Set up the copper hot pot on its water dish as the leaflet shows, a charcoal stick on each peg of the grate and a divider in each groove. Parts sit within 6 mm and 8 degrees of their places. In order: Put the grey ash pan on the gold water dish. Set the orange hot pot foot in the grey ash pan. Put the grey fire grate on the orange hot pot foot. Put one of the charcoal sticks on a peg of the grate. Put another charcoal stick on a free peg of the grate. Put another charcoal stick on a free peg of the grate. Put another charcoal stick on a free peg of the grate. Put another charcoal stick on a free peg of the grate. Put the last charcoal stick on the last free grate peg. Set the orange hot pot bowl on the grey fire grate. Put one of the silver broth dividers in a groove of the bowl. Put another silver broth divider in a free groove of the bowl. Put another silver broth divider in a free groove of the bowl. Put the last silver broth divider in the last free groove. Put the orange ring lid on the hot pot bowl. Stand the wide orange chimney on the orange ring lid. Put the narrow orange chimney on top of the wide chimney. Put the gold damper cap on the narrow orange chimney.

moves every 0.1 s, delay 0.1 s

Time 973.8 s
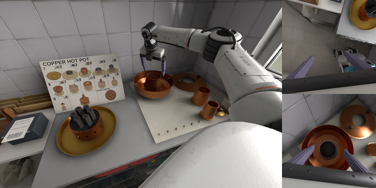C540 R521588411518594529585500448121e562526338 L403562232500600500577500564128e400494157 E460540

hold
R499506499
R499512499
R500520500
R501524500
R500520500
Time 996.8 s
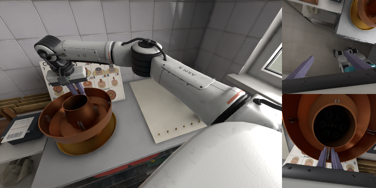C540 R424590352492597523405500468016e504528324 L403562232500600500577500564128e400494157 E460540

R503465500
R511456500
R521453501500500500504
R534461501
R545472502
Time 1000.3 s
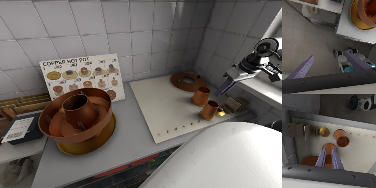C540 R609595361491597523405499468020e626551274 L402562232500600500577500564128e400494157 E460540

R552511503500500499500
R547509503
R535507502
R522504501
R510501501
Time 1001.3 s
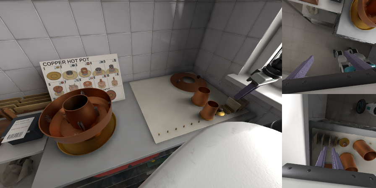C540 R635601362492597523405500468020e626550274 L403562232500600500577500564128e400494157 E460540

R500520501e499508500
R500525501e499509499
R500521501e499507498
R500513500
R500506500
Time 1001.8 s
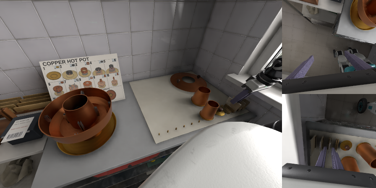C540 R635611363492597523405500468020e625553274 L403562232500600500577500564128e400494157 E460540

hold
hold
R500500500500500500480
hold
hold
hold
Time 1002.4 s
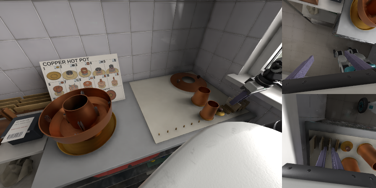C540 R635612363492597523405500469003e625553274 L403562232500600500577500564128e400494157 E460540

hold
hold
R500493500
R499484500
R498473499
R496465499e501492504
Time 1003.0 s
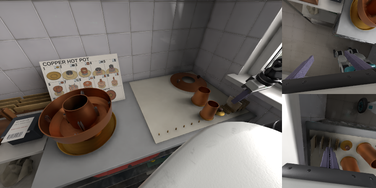C540 R635607362492597523405500469002e625551274 L402562232500600500577500564128e400494157 E460540

R488459498e501491505
R479458498e500493504
R476468497499501500500
R476479497499503500500
R471483496500508500500
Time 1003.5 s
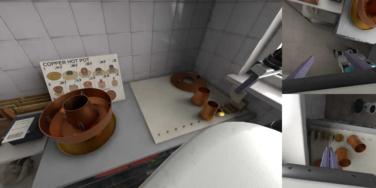C540 R626588361493597523405500470002e626548275 L402563232500600500577500564128e400494157 E460540

R464483496500513500500
R457485494500516501500e501487502
R450488494500516501500
R447491493500515501500e500484507
R446493493500514501500
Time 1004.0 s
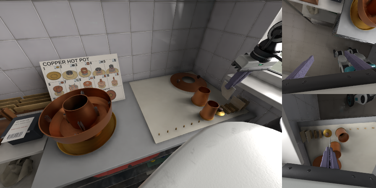C540 R603580358500597525400501495002e626542277 L403562232500600500577500564128e400494157 E460540

R446495493499513501500
R446495493499513501500
R446495493500514501500
R446495493500514501500
R446496493500513501500
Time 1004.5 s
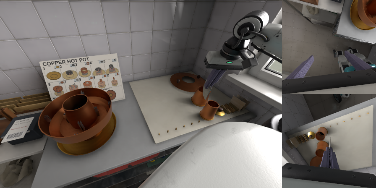C540 R574577354506597524402500521002e621537293 L402562232500600500577500564128e400494157 E460540

R446496493499513500500
R446495493499514500500
R446495493500514501500
R446496492500513501500e456498546
R446496492500513501500e453490541 Le500498500
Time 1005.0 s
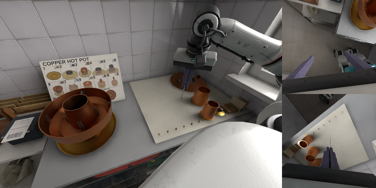C540 R545574350511597522410500544002e602536320 L403562232500600500577500564128e400493157 E460540

R446495493500514500500e452481535
R447494493500514500500e448480530
R446495492500513501500e448480524
R446496492500513501500e449475517
R446495492500513501500e449468510
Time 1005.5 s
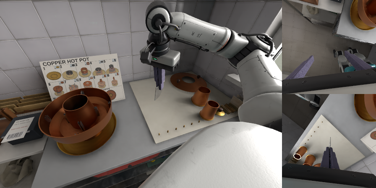C540 R515572346516597518424501565002e573525335 L403562232500600500577500564128e401494157 E460540

R445495492500513501500e449466504
R446495492501513501500e448465498
R446496492501514501500e447465492
R446496492500515501500e446467486
R446496493500515501500e445472482
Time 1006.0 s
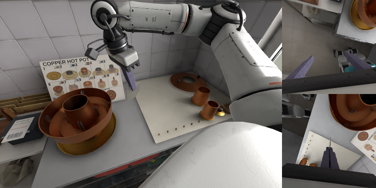C540 R486570342521597513444501583002e543506333 L402562232500600500577500564128e401493157 E460540

R450497493501516502500e449484483
R456498494501515502500
R462500495500510501500
R466501495500505501500
R474504496500503501500
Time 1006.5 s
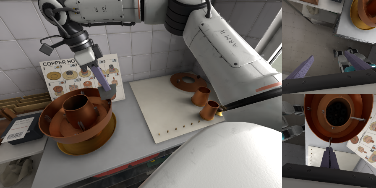C540 R462568338523597508466500594002e519503325 L403562232500600500577500564128e401493157 E460540

R483505497
R492503499500501500500
R497501500
hold
hold
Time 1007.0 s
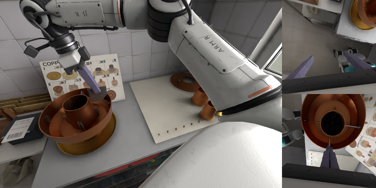C540 R455570337523597507469500595002e514505323 L403562232500600500577500564128e401493157 E460540

R500507500
R500514499500499500500
R501519499
R501519500
R500520500
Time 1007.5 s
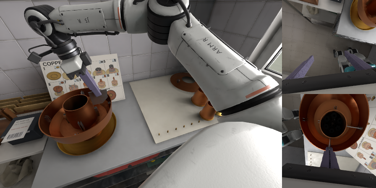C540 R455576337523597508468500595002e514508325 L403562232500600500577500564128e401494157 E460540

R500520500
R499520500
R500520500
R500519500
R500518500
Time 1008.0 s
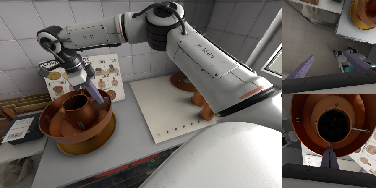C540 R455587337523597508468500595002e514513326 L403562232500600500577500564128e401494157 E460540

R500515500500500501500
R500510500
R500505500
hold
hold
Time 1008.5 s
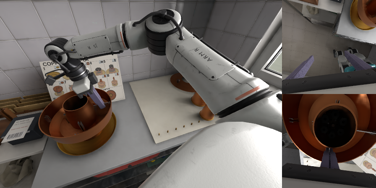C540 R455593337522597508468500595002e514515327 L402562232500600500577500564128e400494157 E460540

R500500500500500500514
hold
hold
hold
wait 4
R500493500
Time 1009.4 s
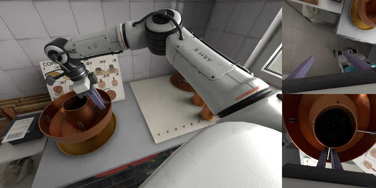C540 R455593337522597508468500595016e514515327 L403562232500600500577500564128e400494157 E460540

R500485500
R500473500
R503464501
R509457504
R516455507500500499504
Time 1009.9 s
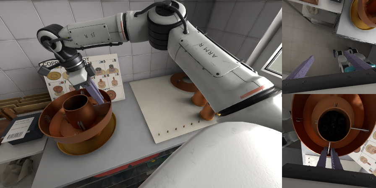C540 R456580338522597508468500595016e517508326 L403562232500600500577500564128e401494157 E460540

R520465509
R522478510500501500500e521483499
R525486511500506501500e525482499
R529489512500511502500e530487503
R538494516500514503500
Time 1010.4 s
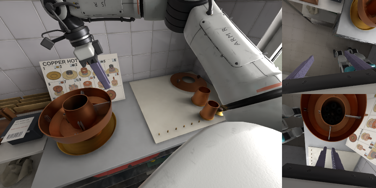C540 R468565343522597507473499596020e530499326 L403562232500600500577500564128e401493157 E460540

R546499520500515503500
R550504522500515503500
R549508522500514503500
R549510521500513502500
R549511521500512502500
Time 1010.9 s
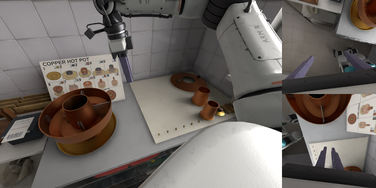C540 R493566354516599502500498600020e556502331 L402562232500600500577500564128e400494157 E460540

R549512520500512502500
R550512520500513502500
R550512518500513502500
R551512516500512502500
R551512514501512502500
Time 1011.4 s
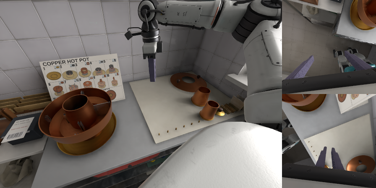C540 R520573364511599498524499597020e581513329 L403562232500600500577500564128e400494157 E460540

R552512513501513502500
R552512511500513502500
R552512510500513502500
R553512508501512501500
R553512506502512501500
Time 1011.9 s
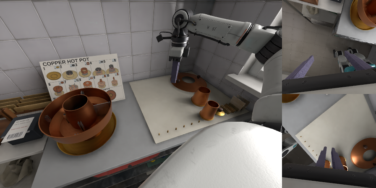C540 R549580371505600497547500588020e600528321 L403562232500600500577500564128e400494157 E460540

R553512504502513501500
R554512503502513501500
R554512501503512501500
R554512499503512501500
R553511497502513501500e515520476
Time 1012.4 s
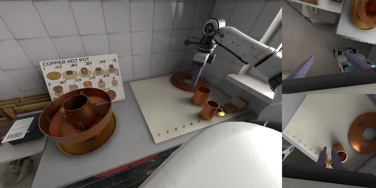C540 R575586372501600500564499577020e610544311 L403562232500600500577500564128e400494157 E460540

R553511496502513500500e515509476
R554511495502512500500e515503475
R554511494502512501500e514500475
R554511494502512501500e513496475
R554511494502512501500e511495477
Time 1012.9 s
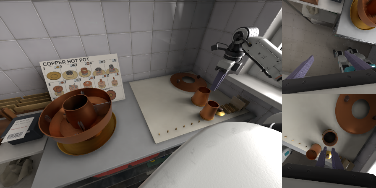C540 R607593369498600504582499557020e619549295 L402562232500600500577500564128e400494157 E460540

R553511494503512501500e508499483
R553511495503512501500e505503487
R551511495502512501500e502504492
R546511495502511501500
R533508496502508500500
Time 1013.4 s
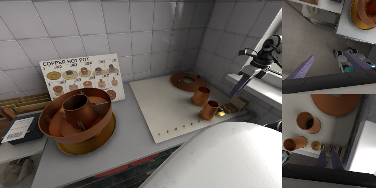C540 R633598366496600508592500540020e622549290 L403562232500600500577500564128e400493157 E460540

R520505497501505499500
R509502500
R503500501
hold
hold
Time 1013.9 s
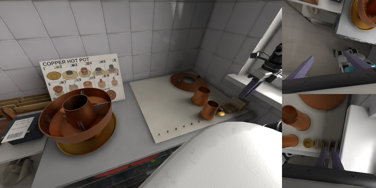C540 R643600365497599510595500532020e622549289 L403562232500600500577500564128e401493157 E460540

R499506500
R499513501500500501500
R500519501
R500523500
R500520500
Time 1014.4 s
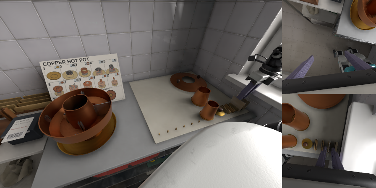C540 R643607365496599510595500532020e622551288 L403562232500600500577500564128e401493157 E460540

R500513500
R500506500
hold
hold
R500500500500500500480
hold
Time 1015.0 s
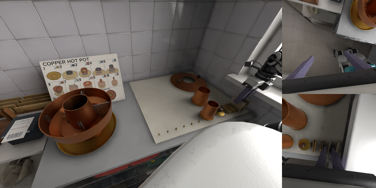C540 R643612365496599510595500532020e622551288 L403562232500600500577500564128e401493157 E460540

hold
hold
hold
hold
R500493500e499502501
R500485500
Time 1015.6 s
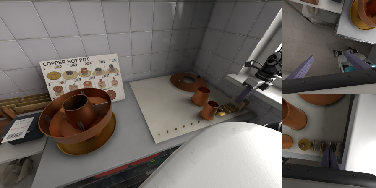C540 R643611365496599510595500532002e622552288 L402562232500600500577500564128e401493157 E460540

R498474500
R495466498
R486463496
R478465494
R478474494e503492495
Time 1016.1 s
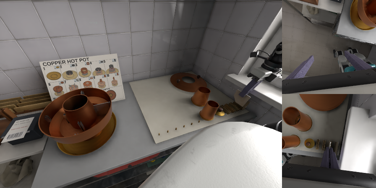C540 R639595364497599510595500532002e623548287 L402562232500600500577500564128e400493157 E460540

R481485494499497500500e503491494
R483490495499492500500e503489493
R481490495500488501500e503489493
R475489493500485501500e503489493
R470488492500482500500e503485491 Le500500499
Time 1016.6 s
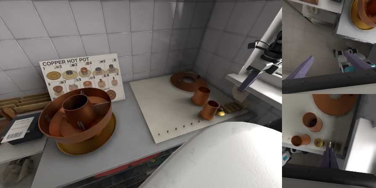C540 R628587361496599509590500544002e624543283 L402562232500600500577500564128e401493157 E460540

R466489490500481500500e503483490 Le500501499
R463489489500481501500e502482491
R460490488500481501500e501479492 Le499501500
R457492488499481501500e500480495
R455492487499481501500e499486499
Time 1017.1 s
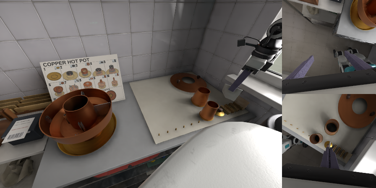C540 R608582355493600507569499573002e625533279 L402563232500600500577500564128e400494157 E460540

R454491488500482501500e499490501
R454492487500482501500e498494506
R454492487500481501500e497492508
R454492487499481501500e496492512
R453492487499481501500
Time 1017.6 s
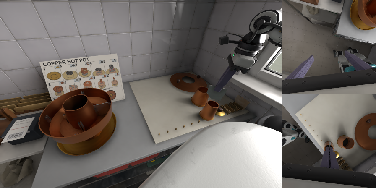C540 R583577348491600504539499592002e624528282 L403562232500600500577500564128e400494157 E460540

R454492487500481501500
R454492487500481500500
R454492487500482500500e490500527
R454493487500482501500e486502531
R454493487499481501500
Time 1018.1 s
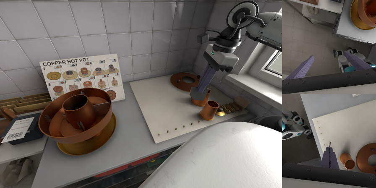C540 R558573341491600501505499600002e619529296 L403562232500600500577500564128e400494157 E460540

R454492486499481501500
R454492487500481500500
R455492487500481500500
R454492487500482501500
R454492487500482501500e455510539 Le500500500
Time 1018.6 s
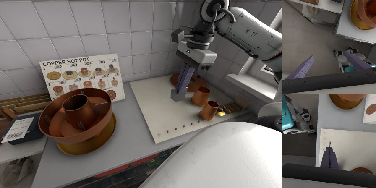C540 R533568334491600497469500595002e601539321 L403562232500600500577500564128e400494157 E460540

R454492487499481500500e455498533 Le500500500
R454491487499481500500e455492527 Le500500500
R454492486500482501500e456489522
R455493486500482501500e458485517
R455493487500481501500e461477512
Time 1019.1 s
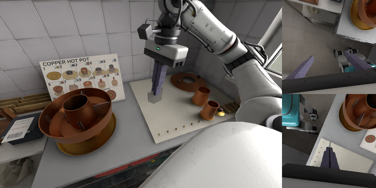C540 R508564326492600494438500579002e575535336 L402563232500600500577500564128e400494157 E460540

R455492487500481501500e462473508
R454491487500481501500e462472505
R454492487500482501500e462470501
R455492487500482501500e463467496
R455492487500481501500e461473494
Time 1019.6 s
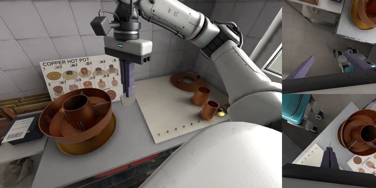C540 R486560320495600491417501555002e558522338 L402562232500600500577500564128e400494157 E460540

R457493488500481501500e458484494
R459495488500482501500
R461497489500482502500
R464499490500481501500e465493490
R468500491500481501500e469490488
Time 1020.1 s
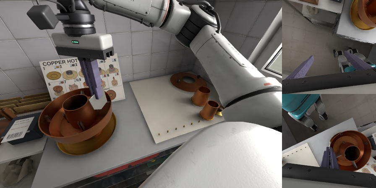C540 R461557313498599490402500519002e531512333 L403562232500600500577500564128e400493157 E460540

R472501492500482501500e473494489
R478503494500485501500
R483504495500489501500
R483506495500490501500
R480510494500490501500
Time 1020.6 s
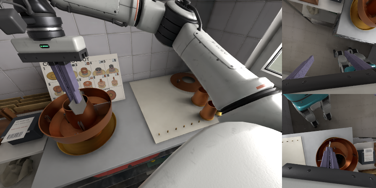C540 R449558309501599489400500493002e520511329 L403562232500600500577500564128e400494157 E460540

R479518494500488500500
R481524495500486500500
R489522498501489500500
R496515499501493501500
R499507499
